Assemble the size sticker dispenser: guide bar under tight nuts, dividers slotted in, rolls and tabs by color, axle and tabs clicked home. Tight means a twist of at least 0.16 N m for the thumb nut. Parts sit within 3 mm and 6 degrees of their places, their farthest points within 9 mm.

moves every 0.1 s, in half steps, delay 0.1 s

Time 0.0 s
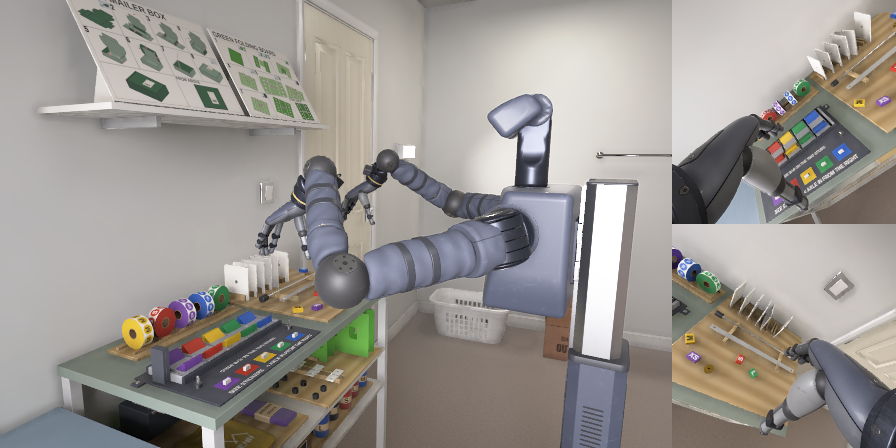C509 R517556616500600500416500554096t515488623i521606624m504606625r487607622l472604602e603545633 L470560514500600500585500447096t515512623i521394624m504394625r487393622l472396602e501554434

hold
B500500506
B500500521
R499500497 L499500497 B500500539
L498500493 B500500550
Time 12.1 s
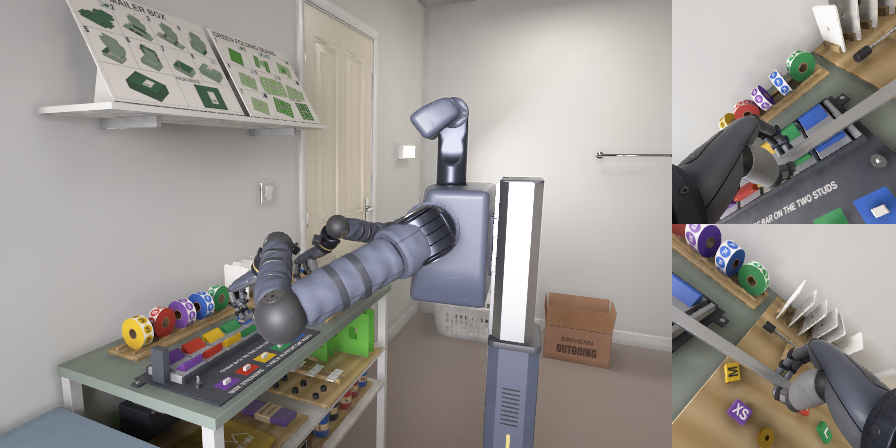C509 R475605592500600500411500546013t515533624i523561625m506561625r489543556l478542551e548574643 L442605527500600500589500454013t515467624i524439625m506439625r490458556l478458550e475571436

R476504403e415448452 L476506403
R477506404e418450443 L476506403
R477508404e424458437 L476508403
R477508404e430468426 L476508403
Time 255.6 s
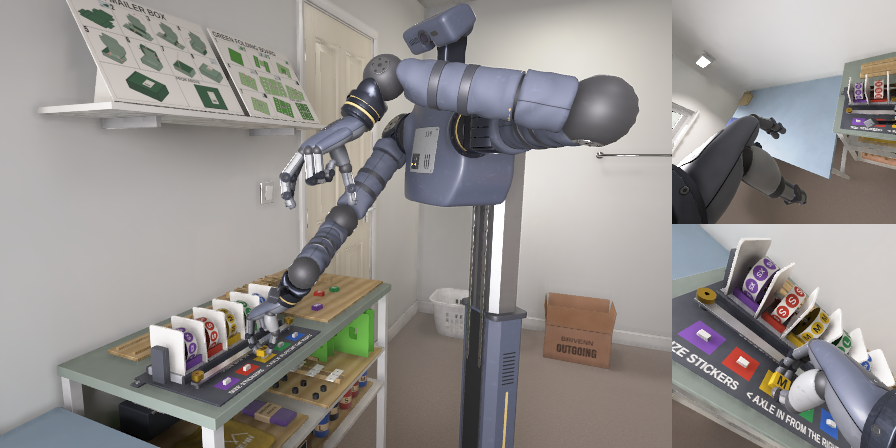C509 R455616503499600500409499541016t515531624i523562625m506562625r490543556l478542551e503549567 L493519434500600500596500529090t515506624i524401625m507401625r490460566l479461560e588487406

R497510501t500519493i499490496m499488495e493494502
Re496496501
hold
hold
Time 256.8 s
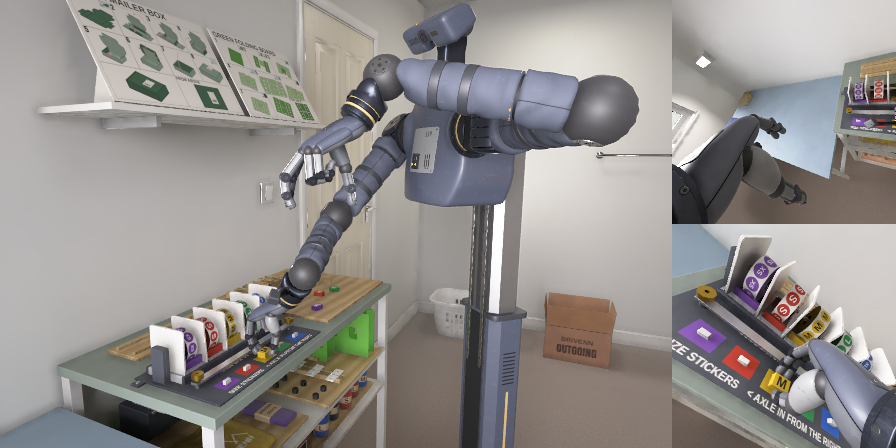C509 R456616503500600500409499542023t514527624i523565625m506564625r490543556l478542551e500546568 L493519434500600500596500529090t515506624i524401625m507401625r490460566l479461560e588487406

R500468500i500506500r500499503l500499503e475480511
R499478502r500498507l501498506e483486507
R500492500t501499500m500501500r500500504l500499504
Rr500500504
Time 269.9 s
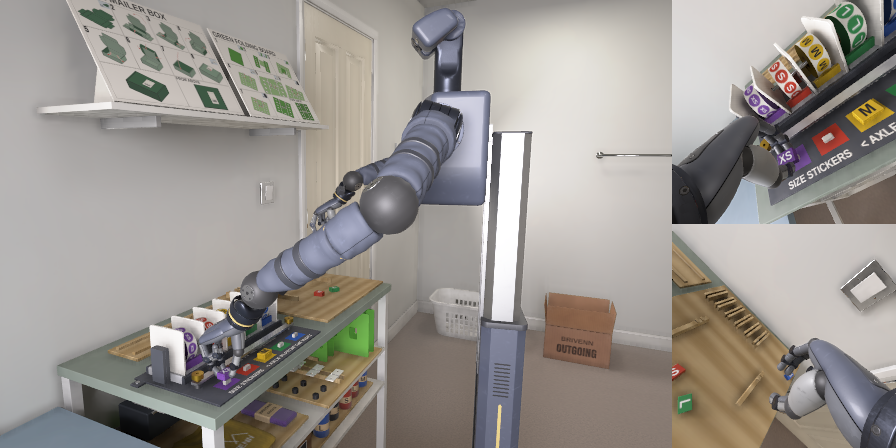C509 R489575658500600500404500527035t515521624i523571625m506572625r490540566l479539560e582502687 L441614472500600500589500455016t514468624i524437625m506436625r489458556l478458551e520521429

L499510508501490503500
L500512506
L500510500
L504506495
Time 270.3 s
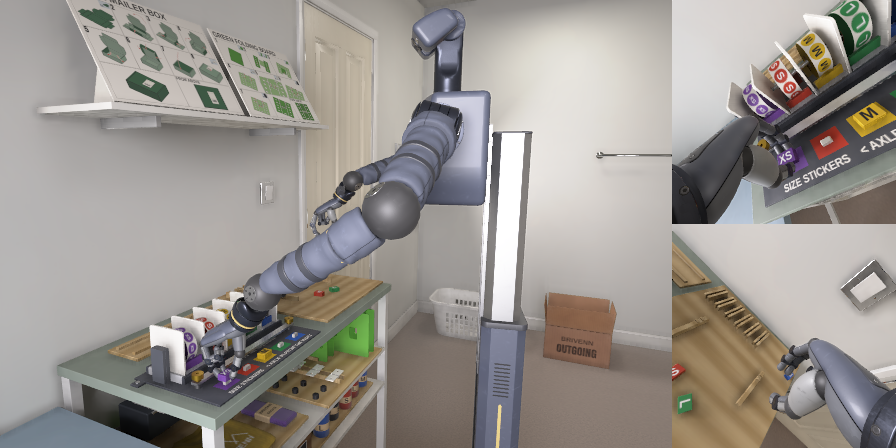C509 R489575659500600500404500527035t515521624i523571625m506572625r490540566l479539560e582502687 L441616473499600501591501459016t514468624i524437625m506436625r489458556l478458551e521524430

L510506495
L505510497500500500500
L497510501
L497506501
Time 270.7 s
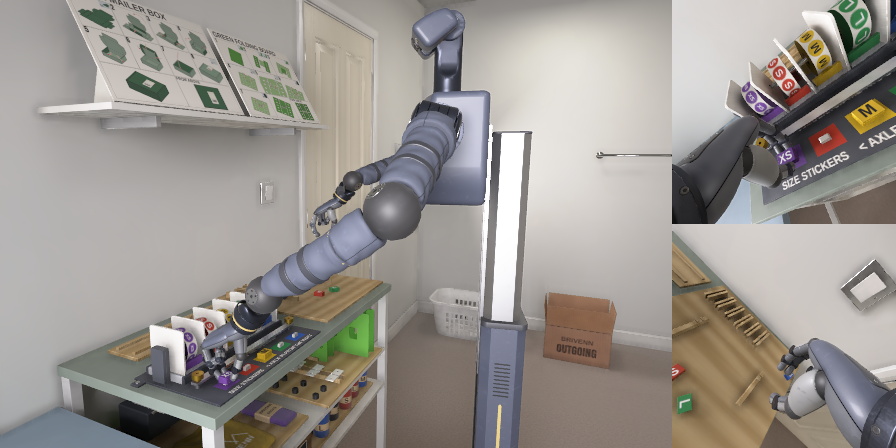C509 R489575659500600500404500527035t515521624i523571625m506572625r490540566l479539560e582502687 L441617473499600501591501459016t515467624i524437626m506435625r489458556l478458551e521524430

L499502502
hold
hold
L500500500t502485495i499510497m500507498r500499500
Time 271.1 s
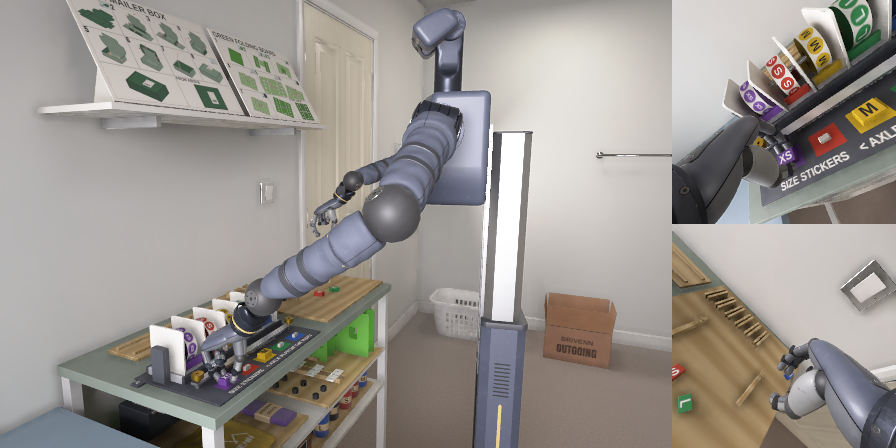C509 R489575659500600500404500526035t515521624i523571625m506572625r490540566l479539560e582502687 L441618473499600501591501459016t515467624i524437625m506436624r489458556l478458551e521525431

Lt501495498i500503499m500502499r500499500
L500498500t500501500i500499500m500499500r500501500
L500496500t500502500i500498500m500498500r500501500
L500490500t500502500i500497500m500497500
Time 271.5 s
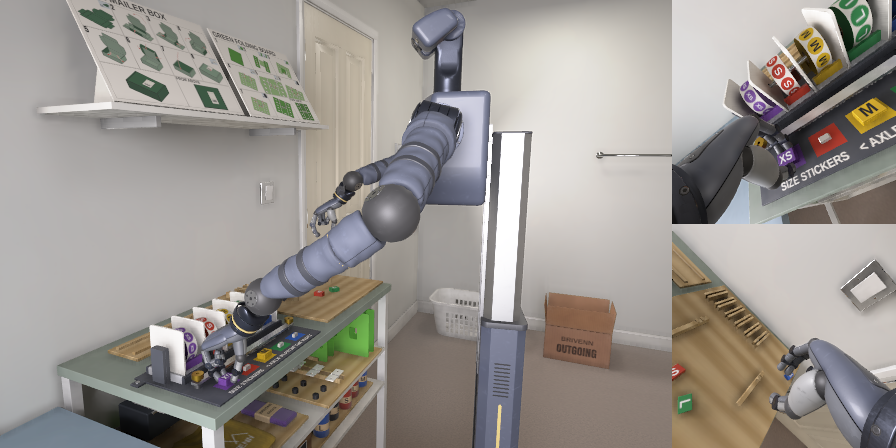C509 R489575658500600500404500526035t515521624i523571625m506572625r490540566l479539560e582502687 L441617473499600501591501459019t515469624i524436626m506435625r490458556l478458551e521525430

L500484500t500503500i500496500m500496500
L500474500t500508500i500493500m500493500r500500503l500501501
L500468500m500496500r500501504l501502505
L500478500r500501507l500501504
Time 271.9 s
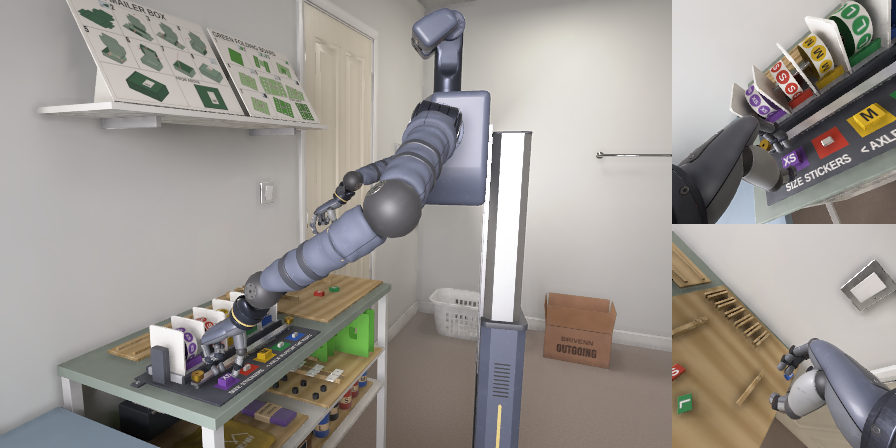C509 R489575659500600500404500527035t515521624i523571625m506572625r490540566l479539560e582502687 L441614473499600501591501459028t514473624i524431626m506430625r490458557l478459552e521523429

hold
Lr500500504l500500502
hold
R500498500 L500496500t501504500i500497500m500496501r500500502
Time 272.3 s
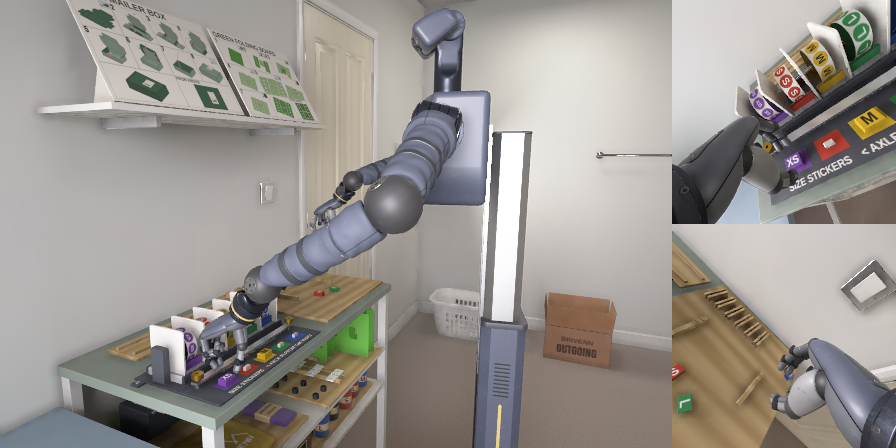C509 R489575659500600500404500527035t515521624i523571625m506572625r490540566l479539560e582502687 L441611473499600501591501459035t514478624i524428626m506428625r490459564l478460556e522521428

R503486503 L501478503t501508500i500493500m500493501l501500502
R511476512500502500500 L504456512
R531478534500510500500 L513432538t500504500m500496500
R553488556500518500500 L522418566l500501501
